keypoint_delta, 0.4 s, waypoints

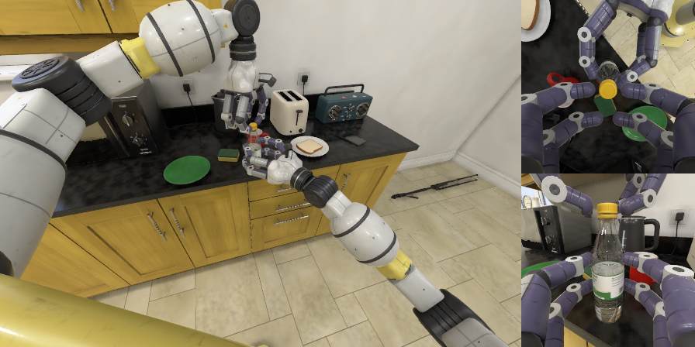R -29 443 667, -68 0 73, 73 0 68, 51, tips 30 -38 234, 29 38 234, -29 38 233, -29 -39 234. L -55 341 679, 0 100 0, -45 0 -89, 43, tips 30 34 210, 29 -35 211, -29 -22 210, -29 22 210. Camera 1449, 0 66 76, 100 0 0

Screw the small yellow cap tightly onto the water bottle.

R501504500510501510488501490t500520494i500472491m500472491r500528491 L495499495516500499482500501t500498500i500502500m500490501r500509501
